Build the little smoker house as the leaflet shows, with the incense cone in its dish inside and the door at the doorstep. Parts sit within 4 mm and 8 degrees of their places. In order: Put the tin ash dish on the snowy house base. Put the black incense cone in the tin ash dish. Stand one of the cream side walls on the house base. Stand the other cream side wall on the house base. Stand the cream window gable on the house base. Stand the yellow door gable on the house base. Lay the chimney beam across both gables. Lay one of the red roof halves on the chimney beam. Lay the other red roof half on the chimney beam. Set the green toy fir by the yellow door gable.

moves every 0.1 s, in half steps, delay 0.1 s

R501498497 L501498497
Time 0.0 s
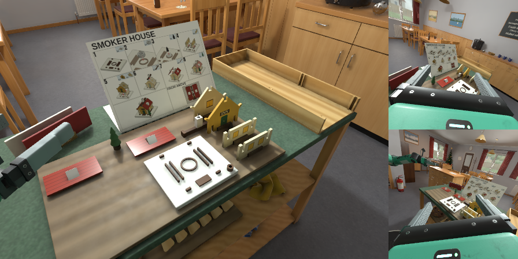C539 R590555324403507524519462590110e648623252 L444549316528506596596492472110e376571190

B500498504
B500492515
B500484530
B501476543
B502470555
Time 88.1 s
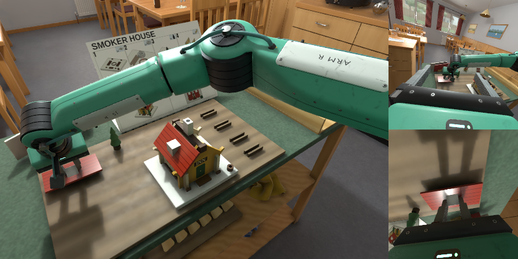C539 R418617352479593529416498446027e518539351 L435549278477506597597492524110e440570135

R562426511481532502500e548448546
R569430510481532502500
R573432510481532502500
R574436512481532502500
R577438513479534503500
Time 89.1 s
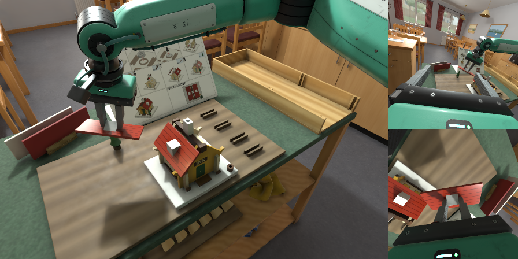C539 R453583357484598508401484503027e552519376 L435549278477506597597492524110e440570135

R586454515479534503500
R589458516479532503500e590490526
R589462516481532502500
R591468515481532502500
R593478514479532503500
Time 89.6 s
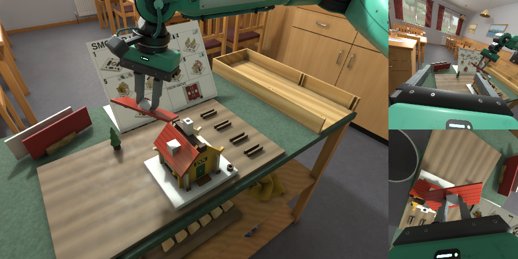C539 R475572361481598496408484535027e577515384 L435549278477506597597492524110e440570135

R594492516479532503500
R592510517481532502500
R584530514481532502500
R569554510481532502500e582534501
R552572507481532502500
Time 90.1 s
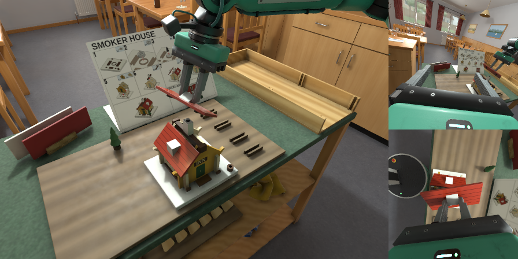C539 R499572365475596485423490563027e605522387 L436549278477506597597492524110e440570135

R532576503483530501500
R516572501486526502500
R507558501490518502500
R504540498494510501500
R504520498
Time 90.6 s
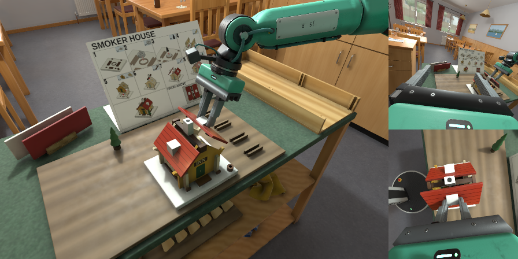C539 R506591367469592478440499580027e616531387 L436549278477506597597492524110e440570135

hold
hold
hold
R500500500501500502500
R497504499
R499508498501502502500
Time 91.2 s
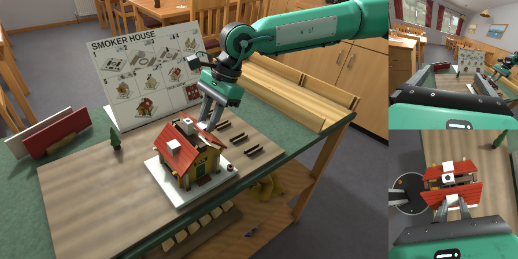C539 R506593367468592478442500581027e616532387 L436549278477506597597492524110e440570135

R499510498
R502510499
R502508499
R502508499
R502510499
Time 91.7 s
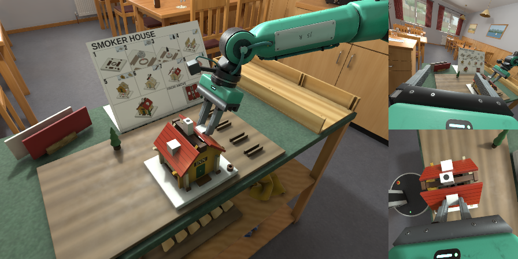C539 R506596367468592478443499582027e616533387 L436549278477506597597492524110e440570135

R502508499
R501504497
hold
hold
R502500499500500500512
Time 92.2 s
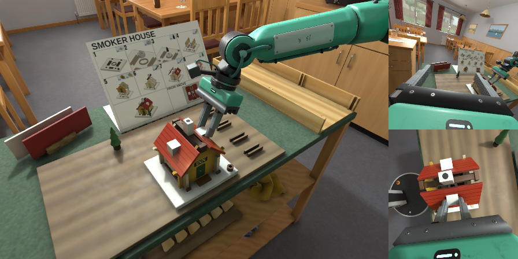C539 R506598366468592478443499582027e615534387 L436549278477506597597492524110e440570135

hold
hold
hold
hold
R505480502e504486498
R511458508500504500500
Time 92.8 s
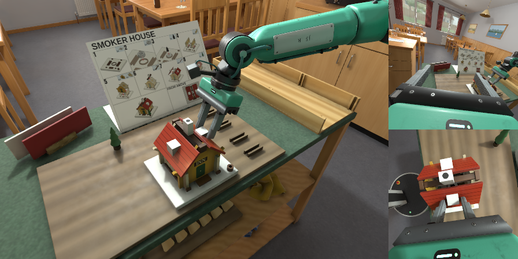C539 R506598366468592478442500582039e615534387 L436549278477506597597492524110e440570135

R501434513500512500500
R485420516501520497500
R454428519501524497500
R425454520501524497509
R406480520501526497500e406474507
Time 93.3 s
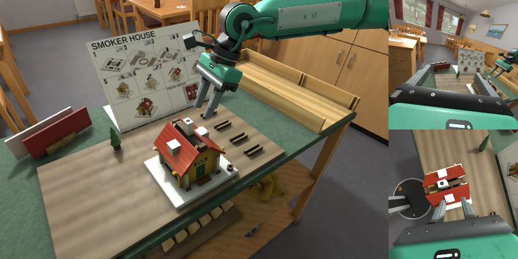C539 R500582371466592483455500589039e609526387 L436549278477506597597492524110e440570135

R400500518502526499500e400478503
R401516515502526499500e398490499
R405526514502528499500e398496495
R407536513502528499500e398502490
R407542513502526499500e403506486
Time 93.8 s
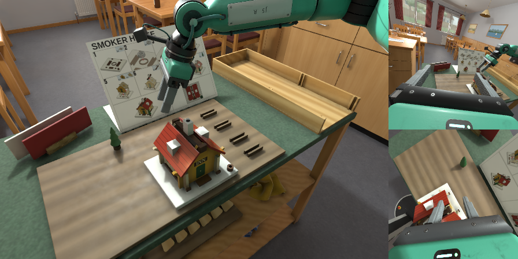C539 R476583375465593491476501597048e588523387 L436549278477506597597492524110e440570135

R408548512502526499500
R415554511502528499500
R424558511503526501500
R432564510503526501500
R451560508502520499500
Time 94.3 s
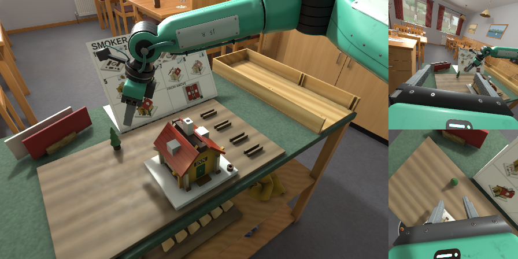C539 R452596378466594499500501600048e563527383 L435549278477506597597492524110e440570135

R471552505500512500500
R488534503501506502500
hold
hold
hold
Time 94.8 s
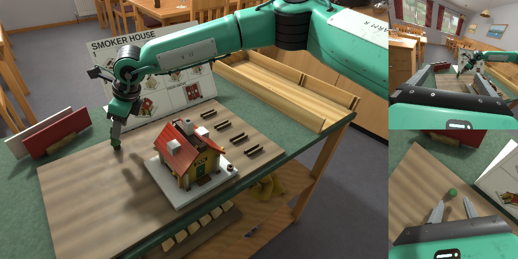C539 R444608379466594503511500599048e554533379 L435549278477506597597492524110e440570135

R493518499
R484536499
R479548499
R482548500
R489540501
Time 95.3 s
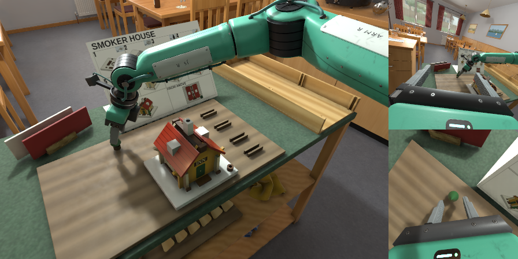C539 R441614379466594503511500599048e550537378 L435549278477506597597492524110e440570135

R494528501
R498512501
hold
hold
R502496499502500499478
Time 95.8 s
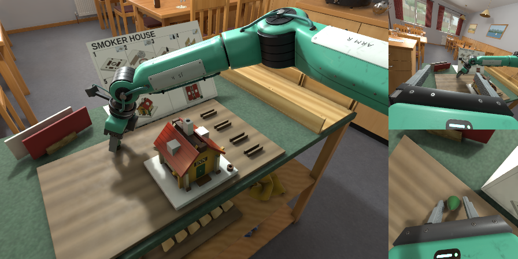C539 R439621379466594503511500599048e547541376 L435549278477506597597492524110e440570135

hold
hold
hold
R502496499
R502480499498500501495
R504458500
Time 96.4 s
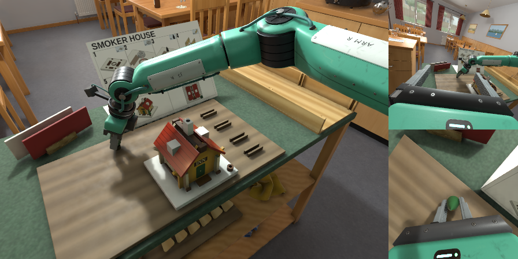C539 R439621379467594504511499599030e547541376 L435549278477506597597492524110e440570135

R514432502e514462507
R528416507e527450511
R551414514
R573424519
R590438522
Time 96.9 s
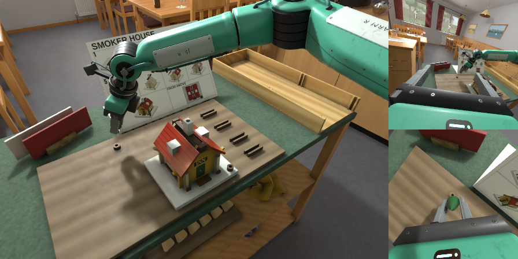C539 R444604381466594504511500599030e554530379 L435549277477506597597492524110e440570135

R599448522
R603460518
R607466512
R610474504
R609478497499498498500e604490509
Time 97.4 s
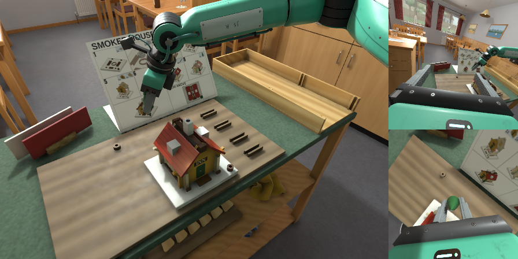C539 R469591385466594504511500599030e581523386 L435549278477506597597492524110e440570135

R609484488e605494504
R609490478e601502499
R608496467e601508495
R602500459e595512491
R597508448497498499500e589516487
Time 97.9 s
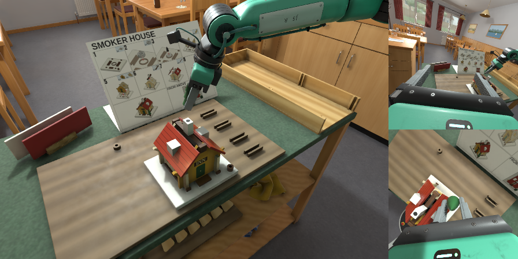C539 R498587381466594504510499600030e609522387 L436549278477506597597492524110e440570135

R594516441
R586524433
R579534428
R565550427
R550564432500498500500
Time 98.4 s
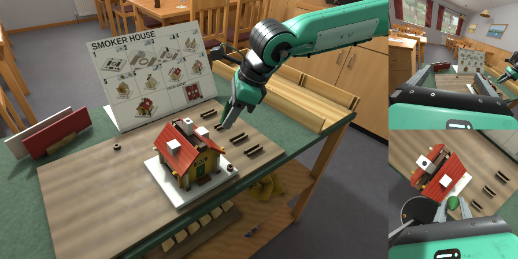C539 R521592366466594503509500600030e631529383 L436549278477506597597492524110e440570135

R524572451e495516503
R499572474e470510512
R482558491e454506515
R481538498
R488518499
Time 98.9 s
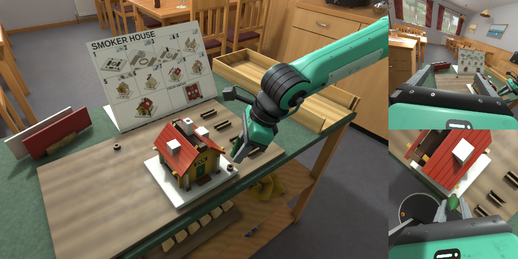C539 R525610355466594503508500600030e629533384 L435549278477506597597492524110e440570135

hold
hold
hold
hold
R500500500
R498504501499500503500
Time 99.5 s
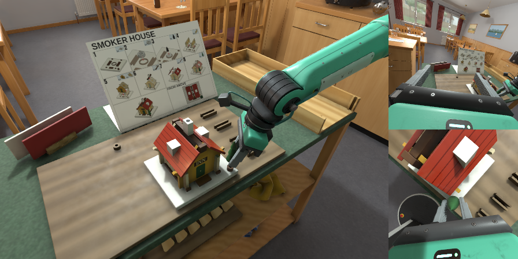C539 R524612355466594503508500600030e626534385 L436549278477506597597492524110e440570135

R500508500
R502510499
R502508499
R500508500
R500508500
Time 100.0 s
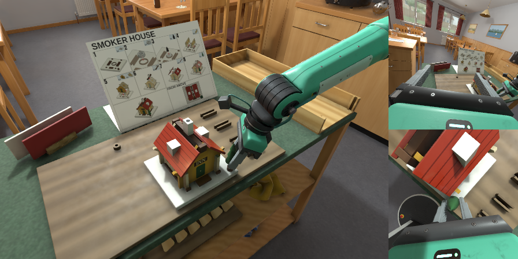C539 R523614355465594502508501600030e626535385 L436549278477506597597492524110e440570135

R502498499
hold
hold
hold
hold
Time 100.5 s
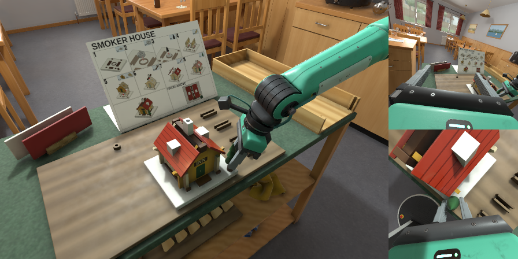C539 R523615356465594502508501600030e626535385 L436549278477506597597492524110e440570135

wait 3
R501496497499500503500
hold
hold
R500502500
R500508500
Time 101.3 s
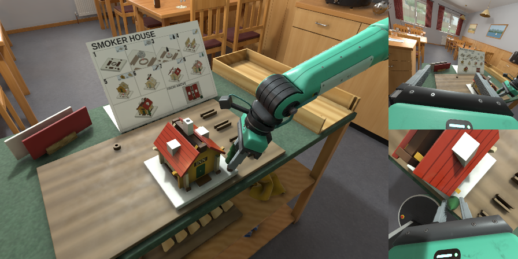C539 R523614355464593502508501600030e627535385 L436549278477506597597492524110e440570135

R502510499
R502498499
hold
hold
hold
